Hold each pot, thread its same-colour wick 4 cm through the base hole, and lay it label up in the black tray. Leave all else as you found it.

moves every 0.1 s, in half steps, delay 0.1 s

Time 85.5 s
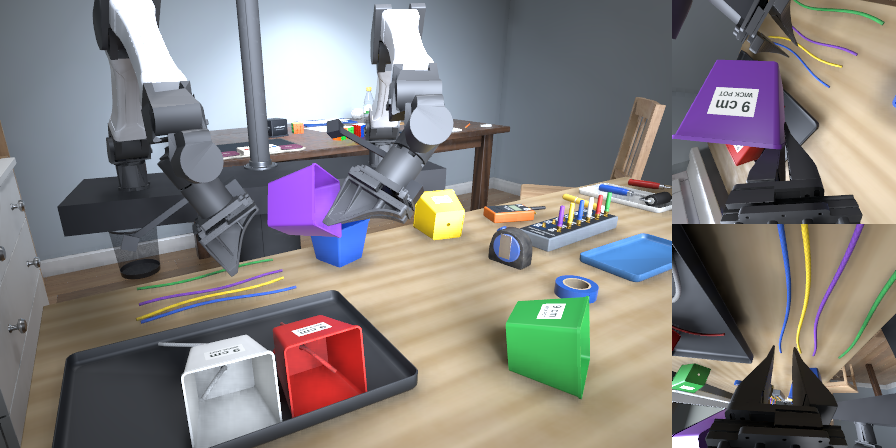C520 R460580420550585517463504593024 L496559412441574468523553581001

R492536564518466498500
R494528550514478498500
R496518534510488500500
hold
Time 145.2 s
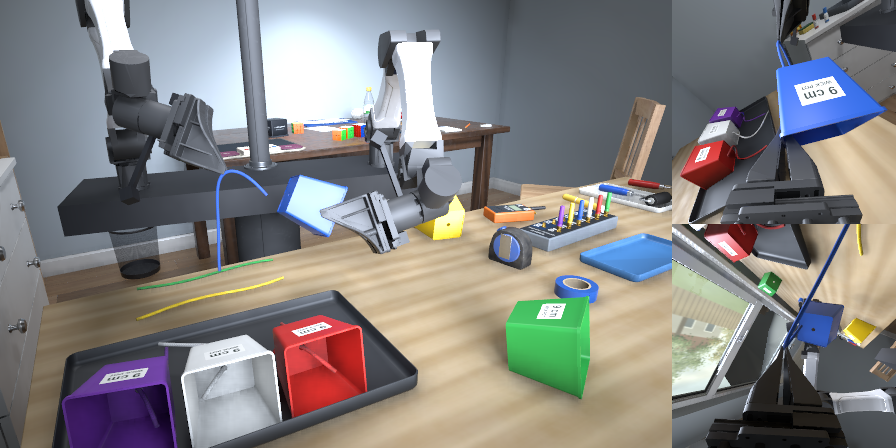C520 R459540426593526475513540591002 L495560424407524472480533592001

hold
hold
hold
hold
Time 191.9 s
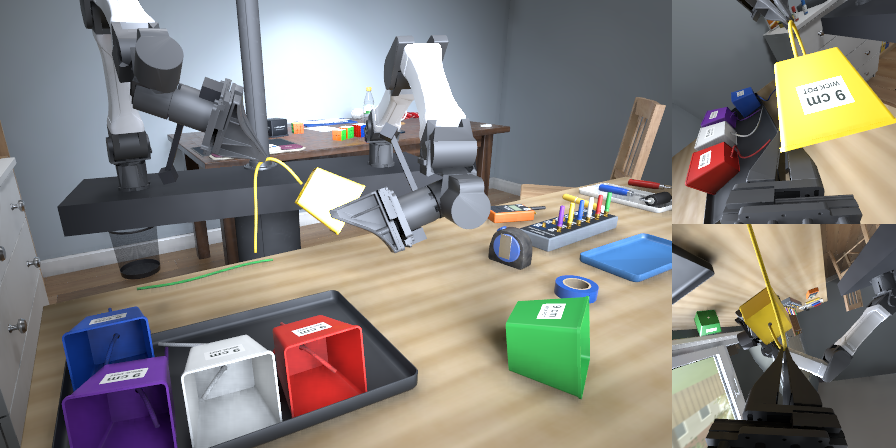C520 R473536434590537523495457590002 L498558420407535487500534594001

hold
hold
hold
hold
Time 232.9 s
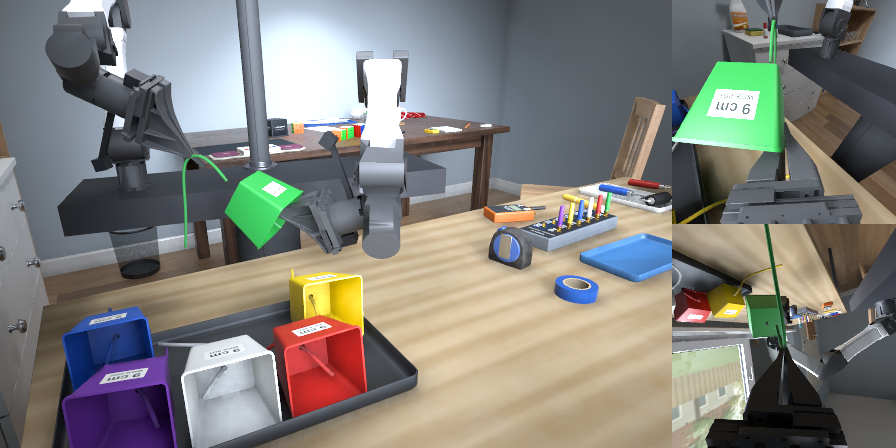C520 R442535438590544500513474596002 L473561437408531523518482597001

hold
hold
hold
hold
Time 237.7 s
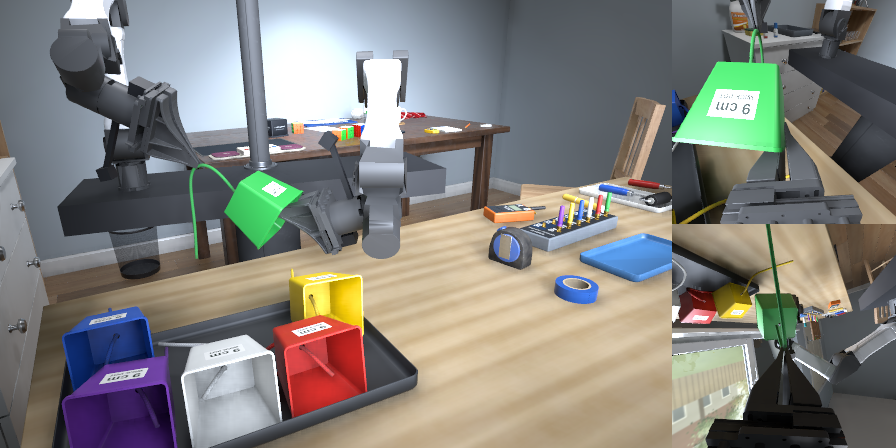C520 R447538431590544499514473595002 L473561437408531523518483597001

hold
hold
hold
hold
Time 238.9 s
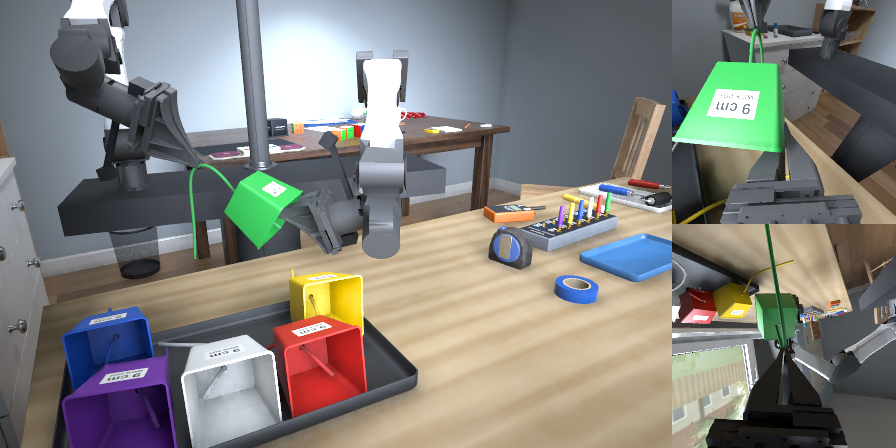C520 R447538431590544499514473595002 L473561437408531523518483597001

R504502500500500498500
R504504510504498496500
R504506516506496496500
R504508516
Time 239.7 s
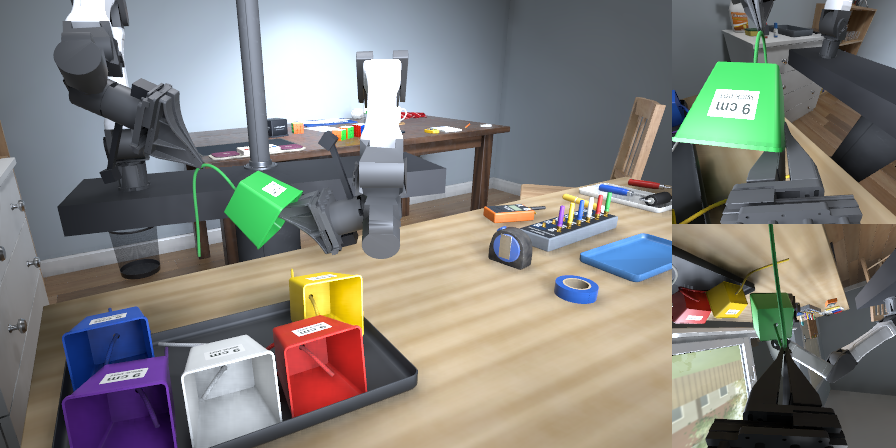C520 R448538433591542502511472595002 L473561437408531523518483597001

hold
R504508504
hold
hold
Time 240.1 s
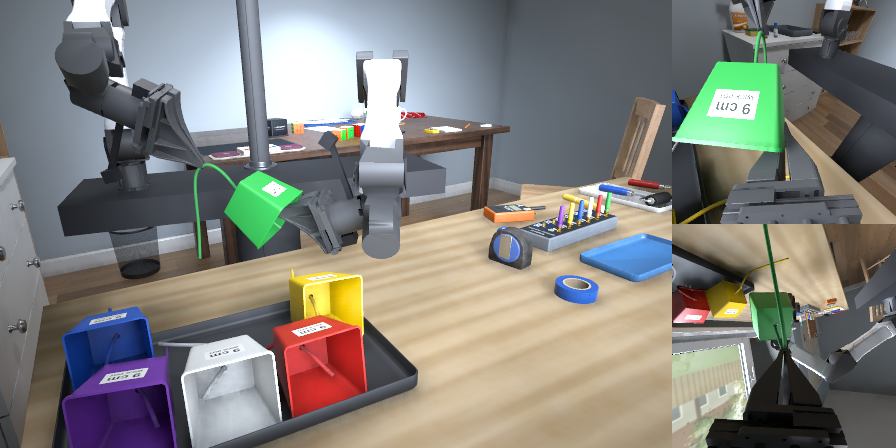C520 R448538433591542502511472595002 L473561437408531523518483597001

hold
hold
hold
hold
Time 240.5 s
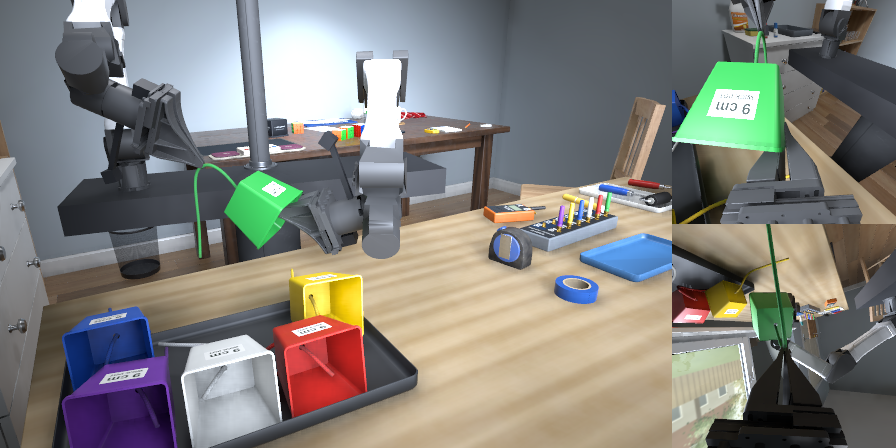C520 R448538433591542502511472595002 L473561437408531523518483597001

hold
hold
hold
hold
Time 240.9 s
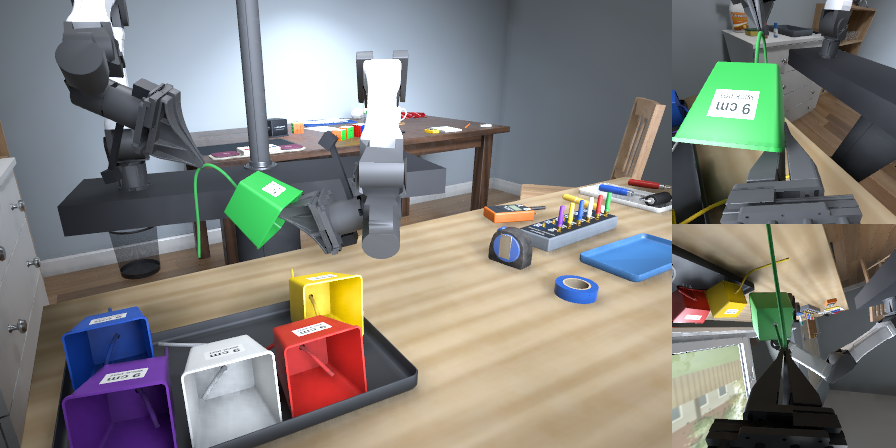C520 R448538433591542502511472595002 L473561437408531523518483597001

hold
hold
hold
hold
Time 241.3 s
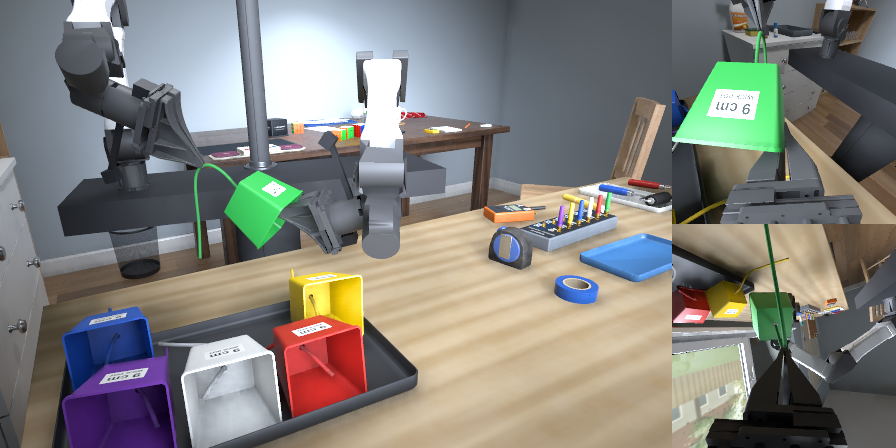C520 R448538433591542502511472595002 L473561437408531523518483597001

R504506502
R508506502500498498500
R510506500498496498500
R512508500
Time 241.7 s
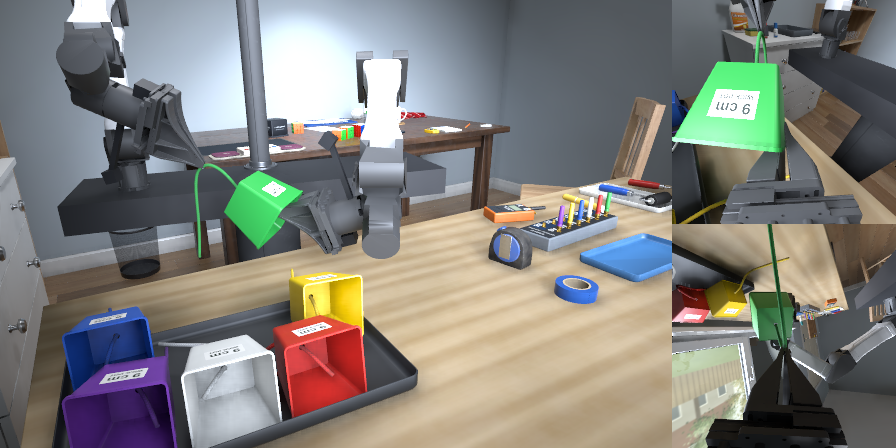C520 R449538433591541502510473596002 L473561437408531523518483597001

R512508500498496498500
R514506498496496498500
R514506498
R514510498498496500500
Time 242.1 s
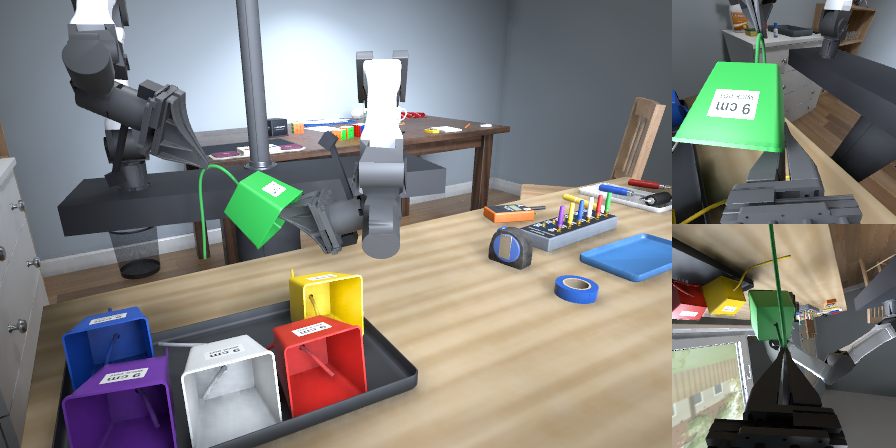C520 R451539432591541503508475596002 L473561437408531523518483597001

R514514498498496500500
R514514496498496500500
R512510494498496498500
R510510496498496500500
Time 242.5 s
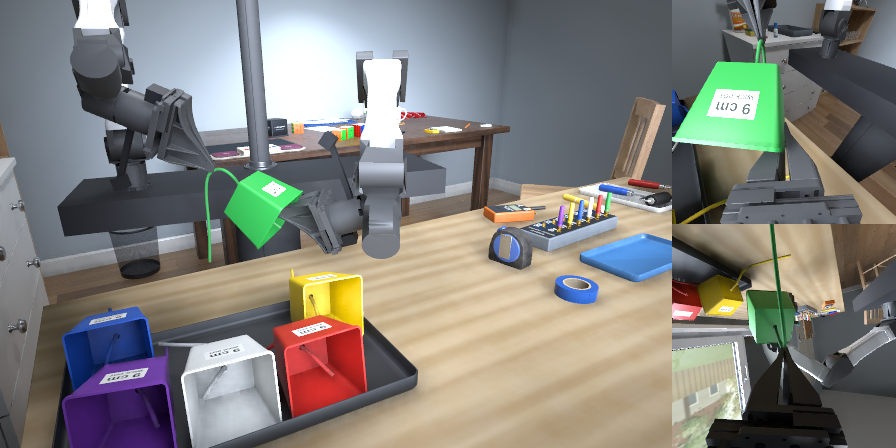C520 R453540432591540505506475597002 L473561437408531523518483597001

hold
hold
hold
hold
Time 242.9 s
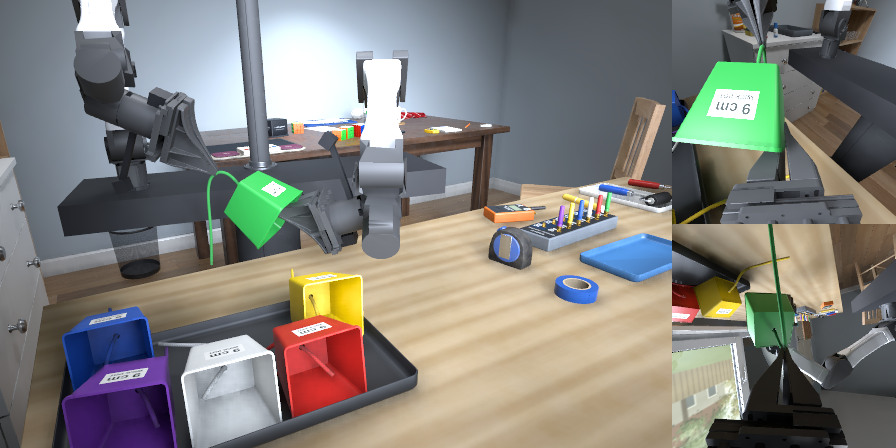C520 R453541433591541506505475597002 L473561437408531523518483597001

hold
hold
hold
hold
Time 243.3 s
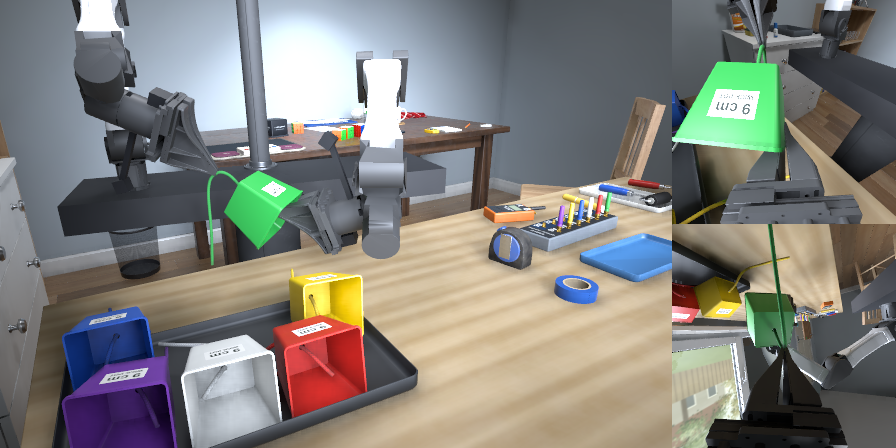C520 R453541433591541506505475597002 L473561437408531523518483597001

R502504494494502492500
R498512496492504484500
R494528502492504480500
R492538502492504480500
R502534500490506482500
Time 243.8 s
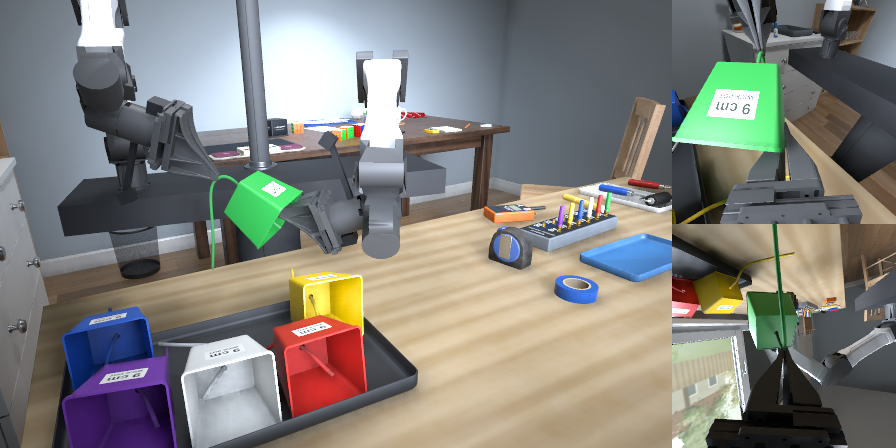C520 R453544432594533502505478598002 L473561437408531523518483597001

R514530502488510488500
R520518500490512502500
R526506500494512518500
R526498496498512528500
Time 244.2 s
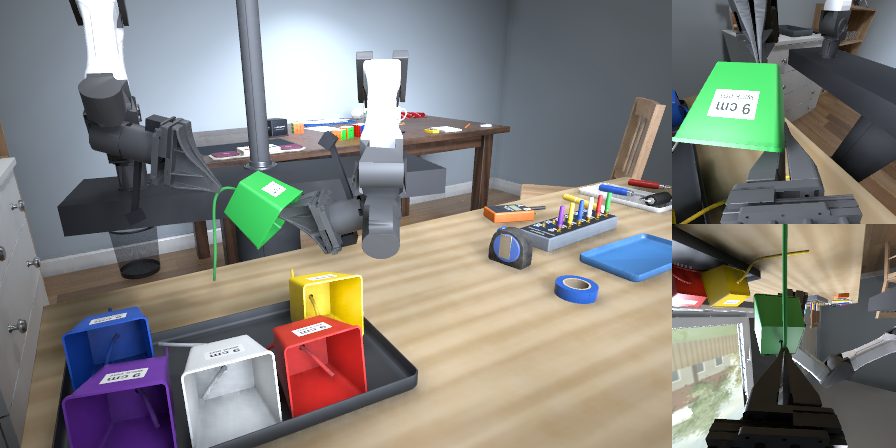C520 R455549431596526494510487599002 L473561437408531523518483597001

R526488490496510530500
R524482484494508528500
R520484488496508526500
R516494492498506524500
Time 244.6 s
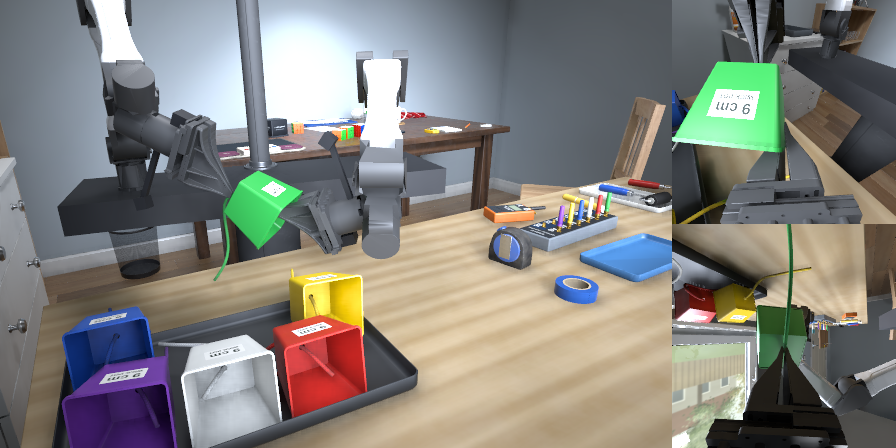C520 R459551431588545488519489598002 L473561437408531523518483597001

R512502494500504520500
R510504496500502512500
R506506496500502506511
hold
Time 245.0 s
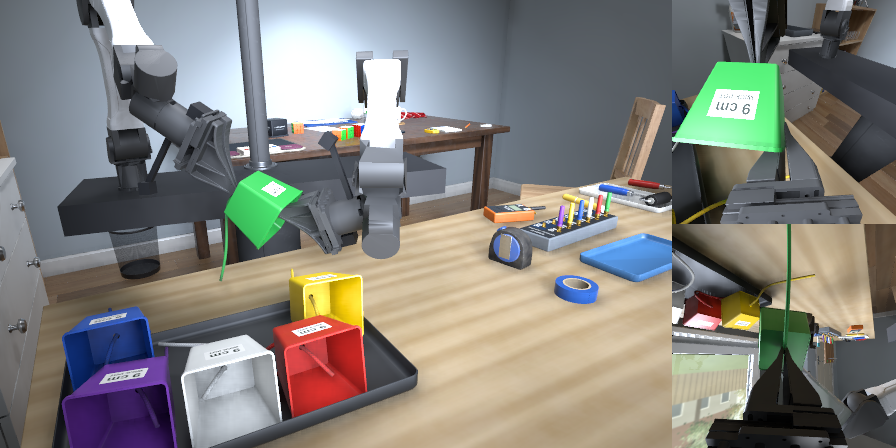C520 R462550430582556485524492597002 L473561437408531523518483597001

R500506498502500502500
hold
R502502500502500504540
R500496500504500514540
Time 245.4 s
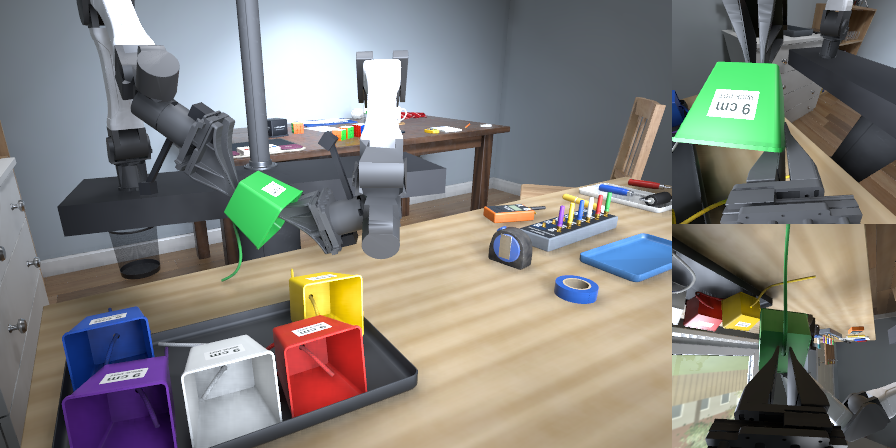C520 R461551430581556484524492597013 L473561437408531523518483597001

R496488500508500526540
R498482500510500532500
R498484500510500538500
R500488500510500540500
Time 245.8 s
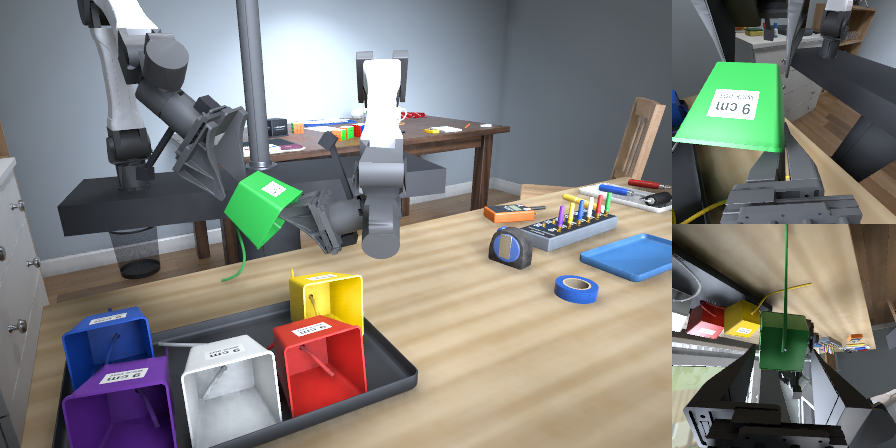C520 R461549430573567487526491596075 L473561437408531523518483597001

R500492502512500542500
R504494500512500542500
R506494500512502540500
R506496500512502536500
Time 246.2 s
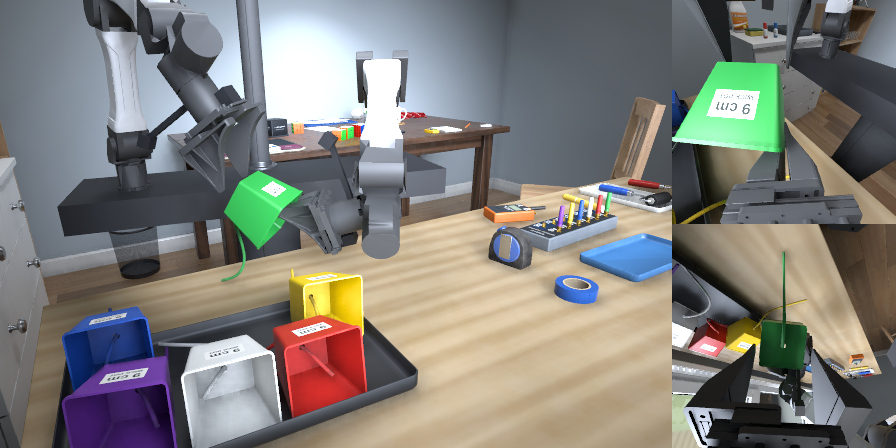C520 R461546430552585492529491595075 L473561437408531523518483597001

R506498500510502534500
R506500500508502528500
R504500502506502522500
hold
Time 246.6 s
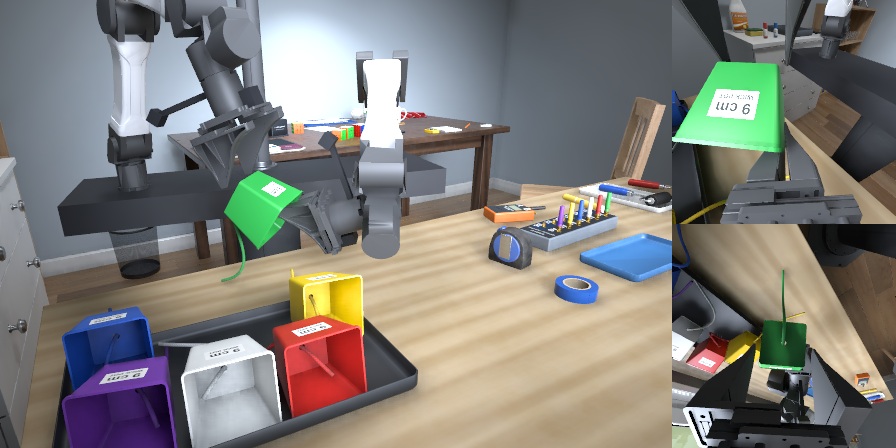C520 R462545430532595497532492594075 L473561437408531523518483597001

hold
R502504500502500504500
R502504500
hold
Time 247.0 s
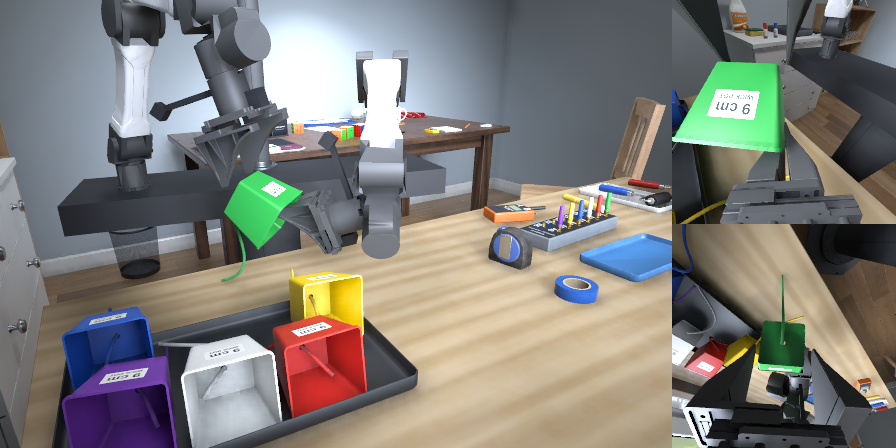C520 R462545430528596498532492594075 L473561437408531523518483597001

hold
R506508498
R514514494502500504500
R520518492
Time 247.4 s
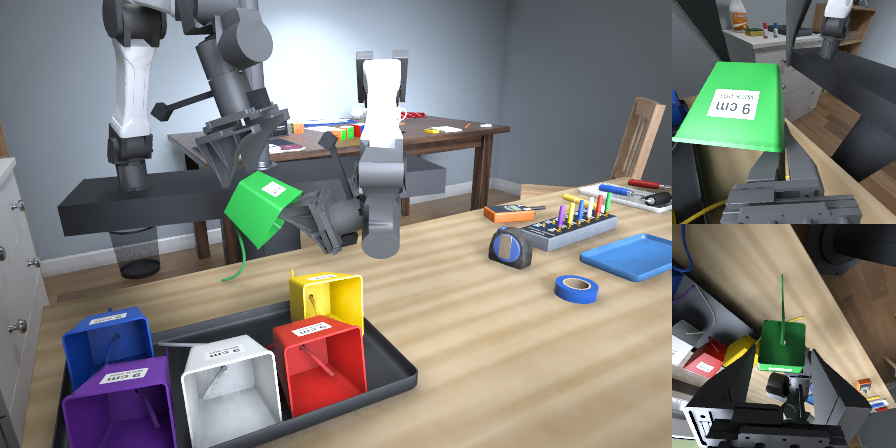C520 R463545430528596499532492594075 L473561437408531523518483597001

R522520490
R524518488500502502500
R526514486498502500500
R518508490
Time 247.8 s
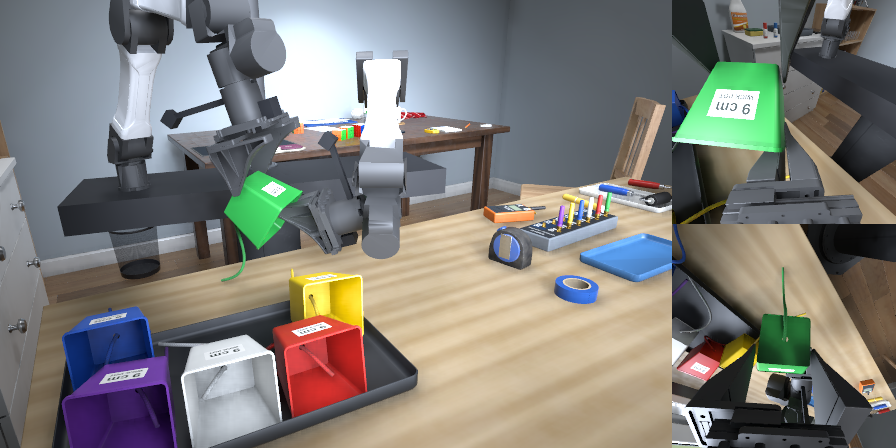C520 R467548428527596499532492594075 L473561437408531523518483597001

R510506494
hold
R506506496498502500485
hold
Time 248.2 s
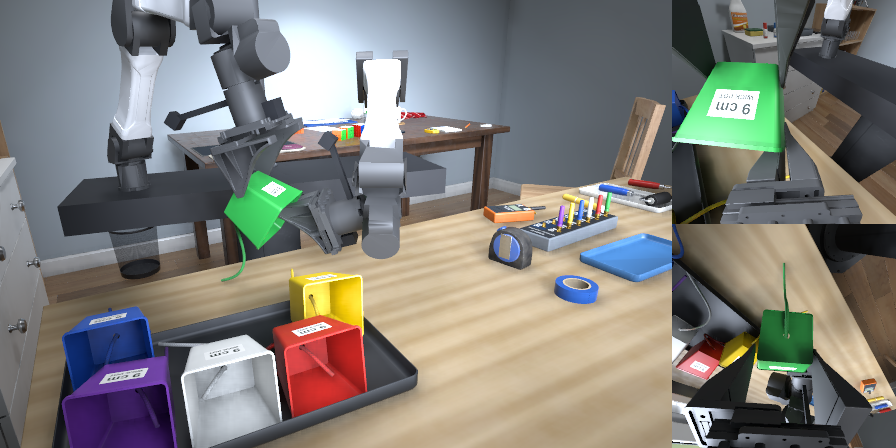C520 R468548428528596499532492594075 L473561437408531523518483597001

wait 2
R504506494
hold
R504506494498500500490
hold
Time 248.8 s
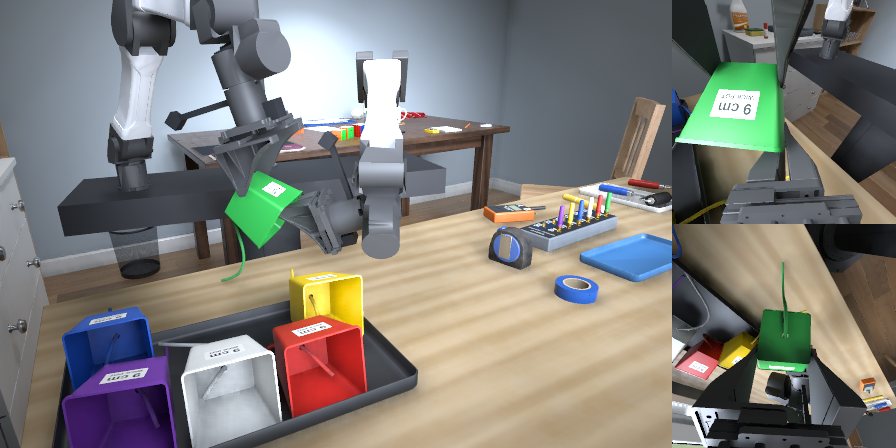C520 R468548428528596499532491594067 L473561437408531523518482597001

hold
hold
hold
L496504498498500502521
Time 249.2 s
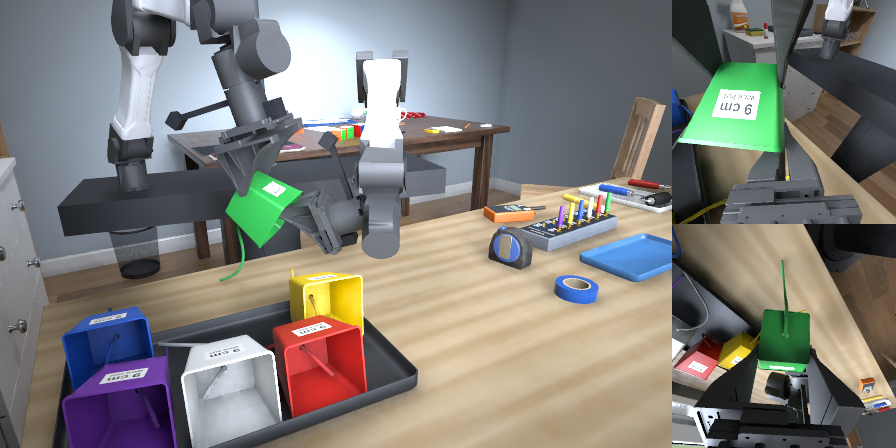C520 R469548428528596500532491594065 L473561437408531523518482597001

R504506492496502502504
hold
R504506494498500500500
hold
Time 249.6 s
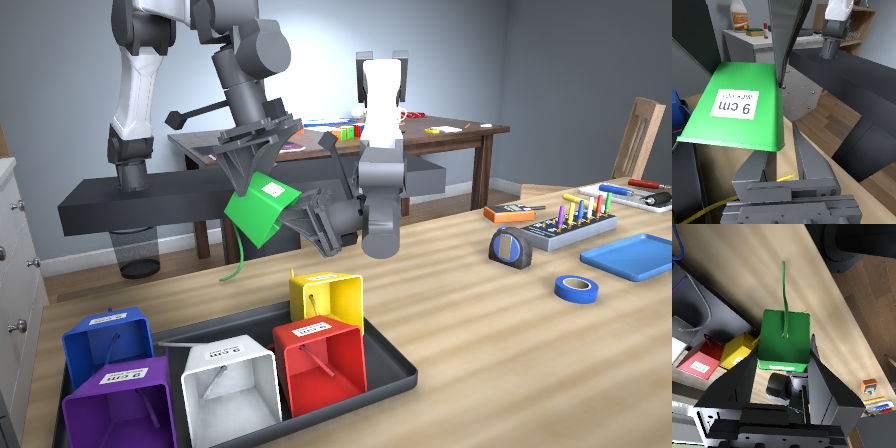C520 R468548428527596499533492594065 L473561437408531523518482597022

hold
hold
hold
R486482502500508504500 L518498496498498500500
R466458512502516510500 L542494492496494498500
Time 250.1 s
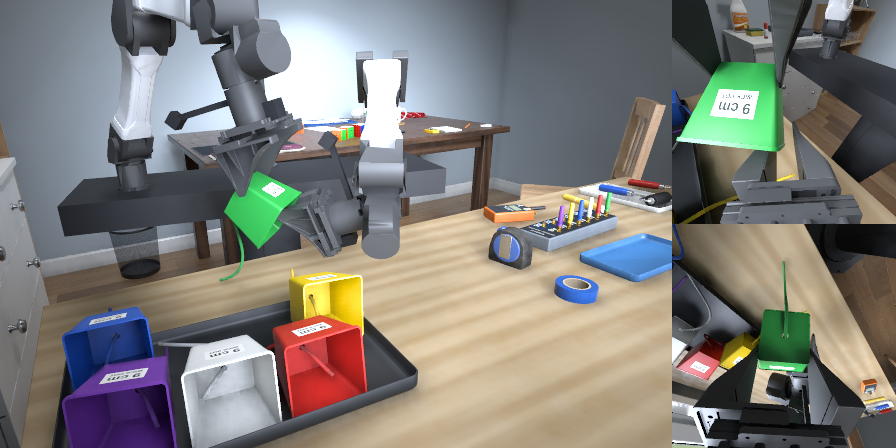C520 R468548428527596499533492594065 L473561437408531523518482597022

R454440532504522518500 L562496488494492496500
R452426540502526520500 L576498482490490496500
R460430530498530518500 L568498474474494496500
R472444516494534514500 L552498466452500494500
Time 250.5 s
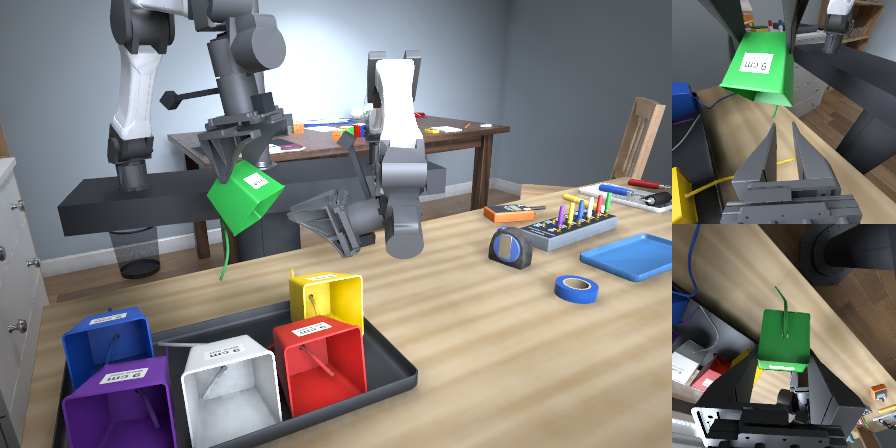C520 R459541434512599501548493587065 L485562434407533516512487598022

R486472490494538508500 L538502466440508490500
R496492464494540500500 L534508468436510486500
R506506440490540494500 L536506464434510484500
R508518422488540492500 L540502460434510482506
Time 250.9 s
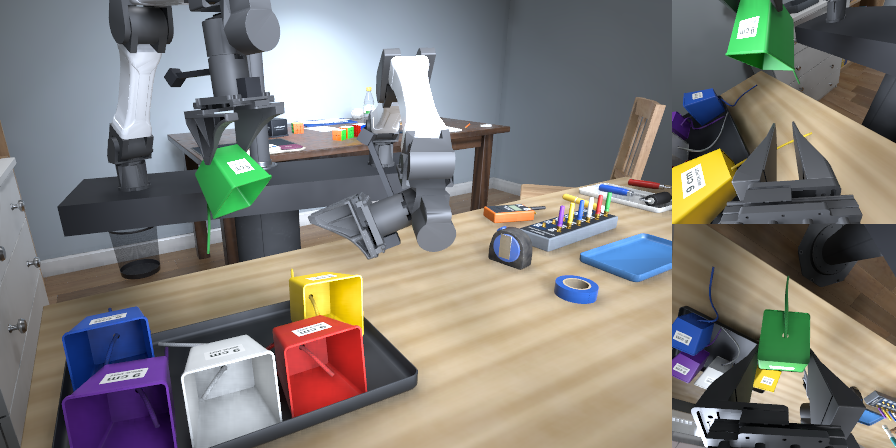C520 R457537432508600497566497575065 L491563430409542507516517597022

R508528410488538492500 L544492456432510480500
R507536406488530494500 L546484454430510480510
R512548410482524492500 L548480448430510480500
R522560416476520488500 L548482444432510480506
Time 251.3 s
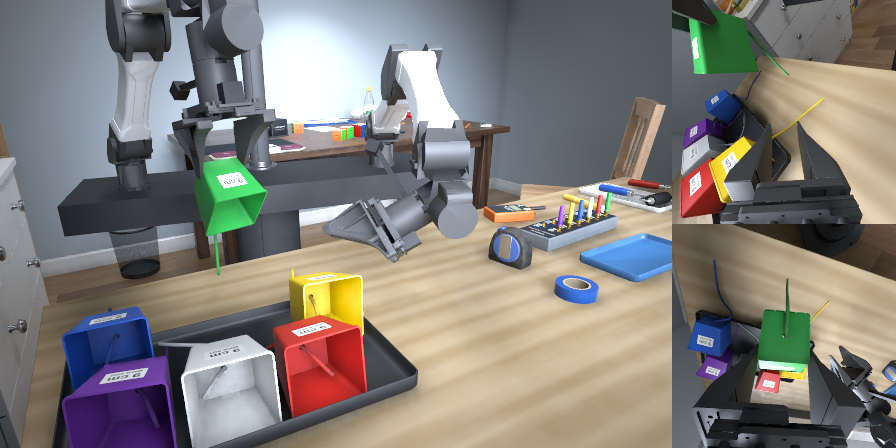C520 R458541418511599488581498558065 L498567424415552495526551582034

R524564424468518482500 L548486440432510478500
R518568436466516480500 L548486440432510478507
R508568458468516482500 L546484438432510478500
R502556472470514484500 L544486436434512476506
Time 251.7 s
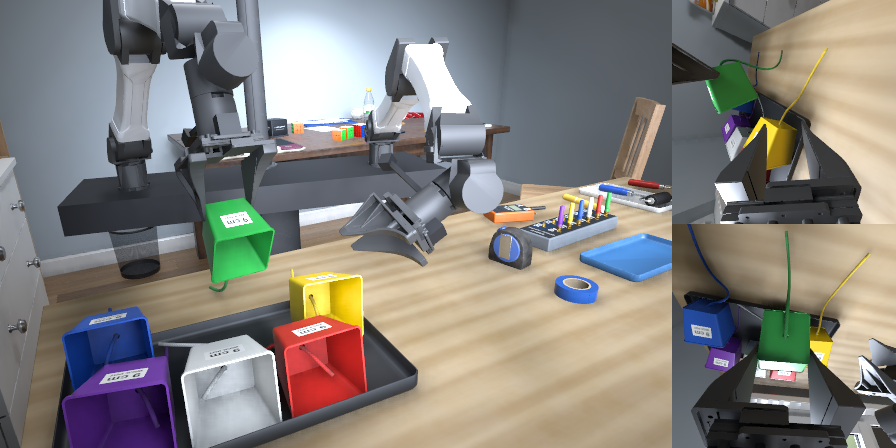C520 R463554403520593468587498549065 L506568415421557479539574554047

R500536484472510484500 L544502436436512476500
R504518490476506486500 L542516436438512478506
R504498492 L540520438442512478500
L540524440442514476506
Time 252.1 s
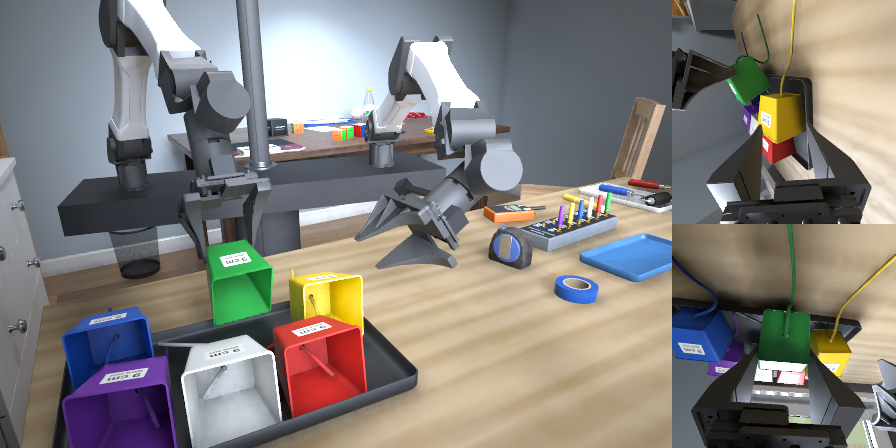C520 R463567401525585454590498544065 L513569404426556462554582518059

L542526440444512474500
L544528442446510472506
L548522440446510470500
L550514438446510468504
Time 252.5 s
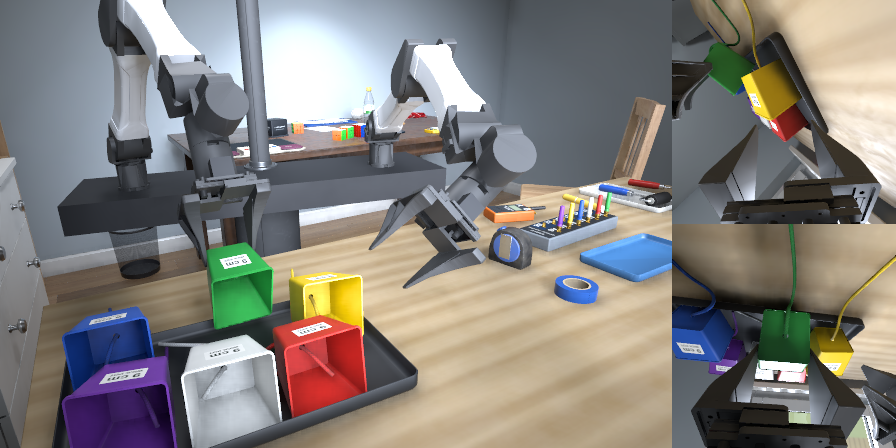C520 R463568400525584452590498544065 L520571393431550448567572482071

L554504436446508466500
L556498438444506464500
L556492440446504464500
L556494442448504464500
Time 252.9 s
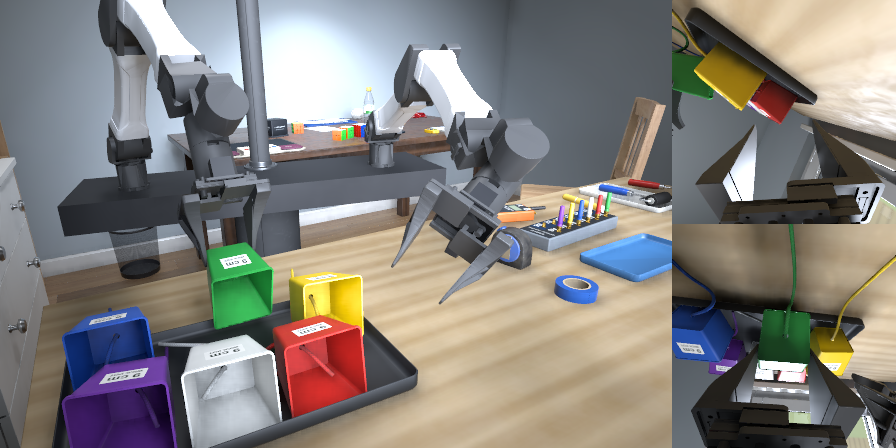C520 R463568400525584452590498544065 L528570382437544436577545455075

L552498454456502466500
L546498462464500470500
L536502472472500478500
L526510482482500484500
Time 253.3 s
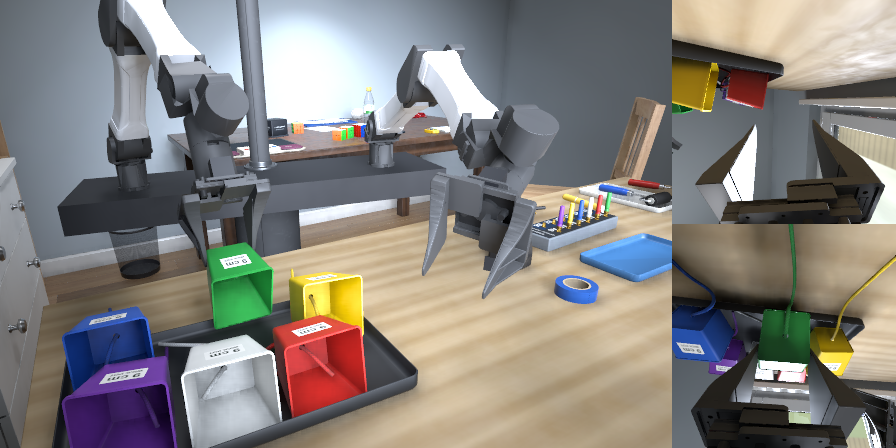C520 R463568400525584452590498544065 L537565373444534424582510444075

L520516490
L514518496
hold
hold
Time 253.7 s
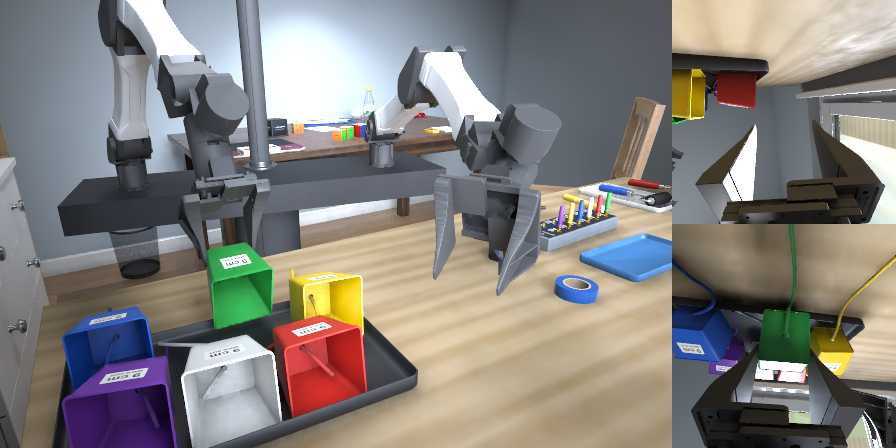C520 R463568400525584452590498544065 L539564371446532422582500443075

hold
R508494492
R510502486494502496500
R510512482490502496500
R508522482486500498500
R504530484488500498500
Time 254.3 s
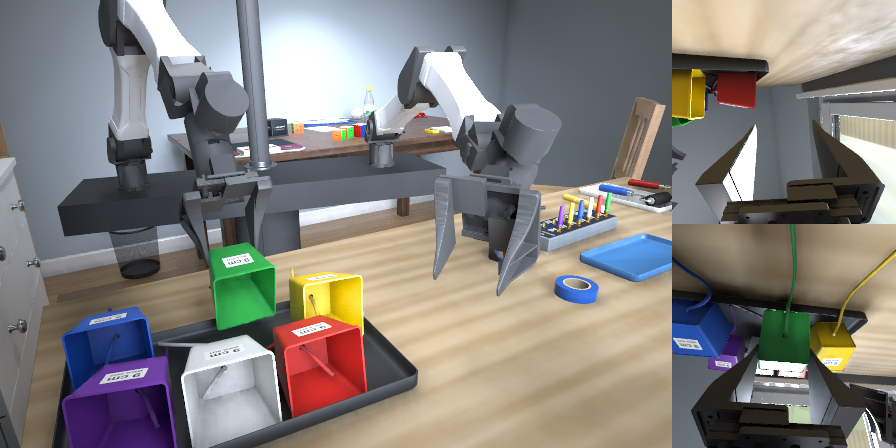C520 R465567397528580447590498544065 L539564371446532422582500443075

R504530486488500498500
R506526484488500496500
R506524482488500496500
R508524480488500496500
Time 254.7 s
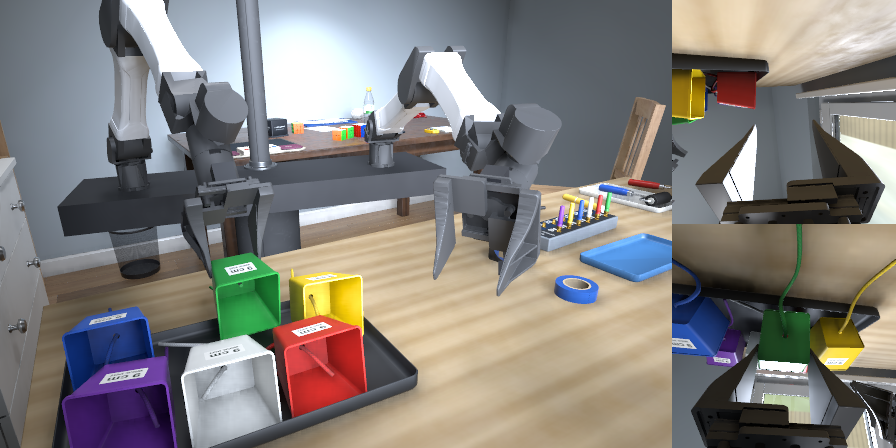C520 R466570394531575442590498544065 L539564371446532422582500443075

R506524480486500496500
R506524484486498496500
R502526488486500498500
R502526496486500496500
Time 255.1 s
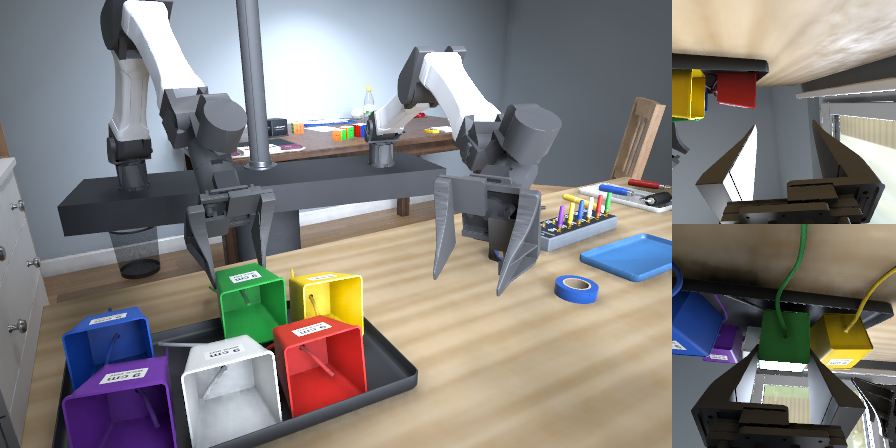C520 R469573391534567435589498545065 L539565371446532422582500443075

R496528498484500496500
R496530504484500496500
R496530506486500496500
R498528508488500496500
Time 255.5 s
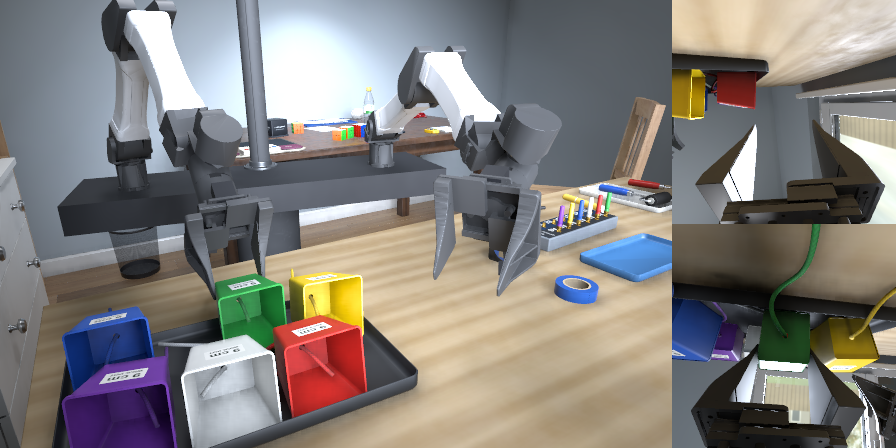C520 R468576390537560429590498544065 L539564371446532422582500443075

R498528510488498498500
R494530512492498500500
R492528512496500502500
hold
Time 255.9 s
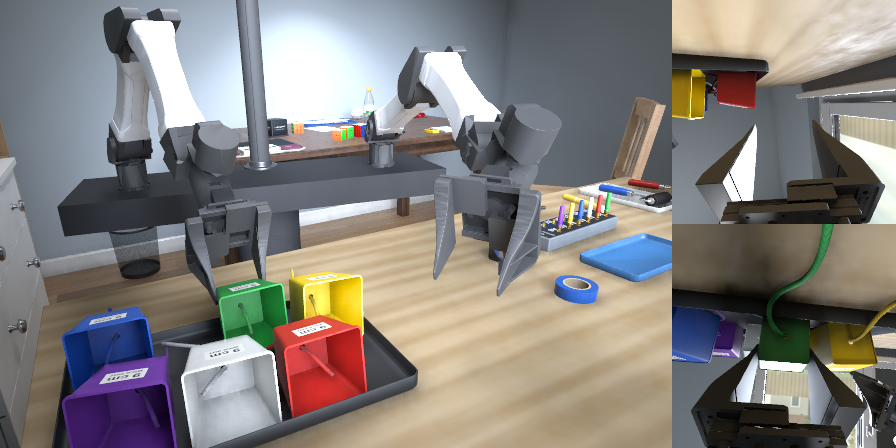C520 R468577391539552424589498545065 L539565371446532422582500443075

R494524510502500504510
hold
hold
hold
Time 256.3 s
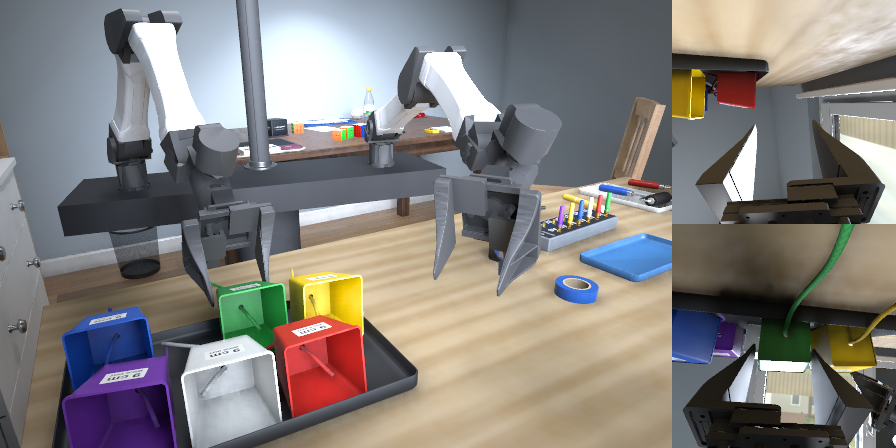C520 R468578391539552424590498545075 L539564371446532422582500443075

hold
hold
hold
hold
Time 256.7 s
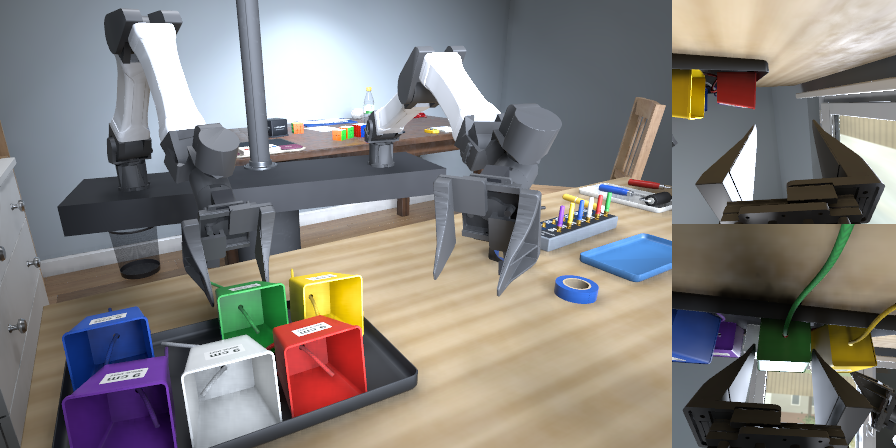C520 R468578391539552424590498545075 L539564371446532422582500443075

hold
hold
hold
hold
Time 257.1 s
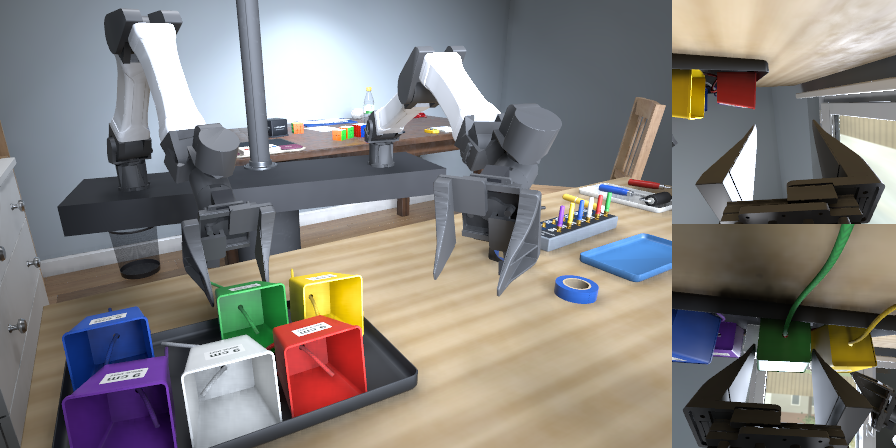C520 R468578391539552424590498545075 L539564371446532422582500443075

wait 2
R490496516500500500500
R486472528496502496500
R474458546
R464446550496504498500
R432446536500506500500
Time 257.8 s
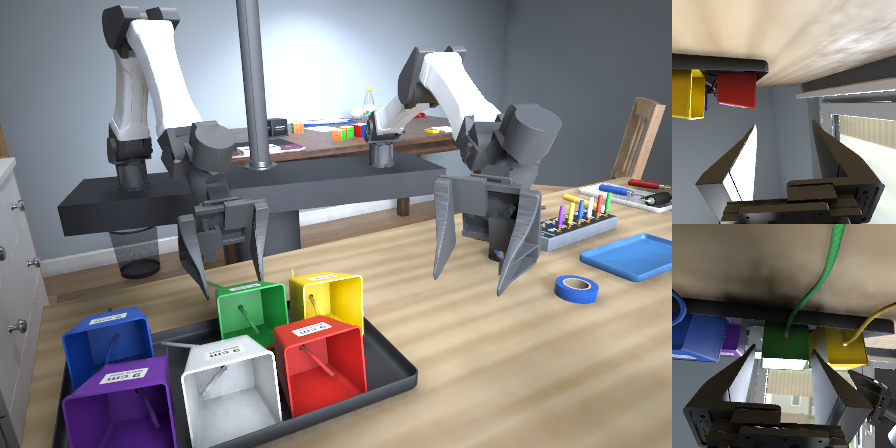C520 R465577397538553424590498544075 L540564371446532422582500443075

R398454521506510504500
R372470509510516506500
R360482499512520506500
R356488503514520506500
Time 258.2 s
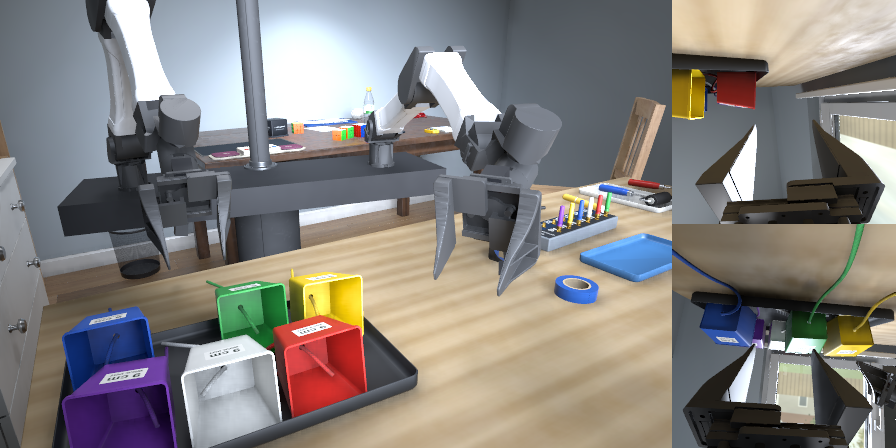C520 R444567400530555423593499536075 L540564371446532422582500443075

R362488513516520504500
R376486523514518504500
R398488529512514502500
R424492530508510500500
